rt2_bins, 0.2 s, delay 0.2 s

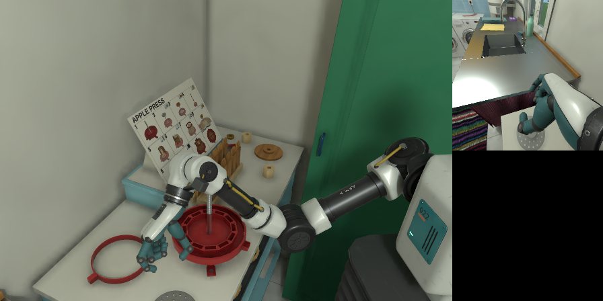R 616 -64 1098, -22 46 -86, 91 42 0, 34, tips 15 13 110, 15 81 111, 6 44 74, -10 40 66, -21 39 60. Base. Camera 560 434 1727, -10 -83 -55, -99 10 3

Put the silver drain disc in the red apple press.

0 128 125 114 128 128 128 164 128 128 128 128 128 128 128 128 128 128 128 128 128 128 128 128 128 128
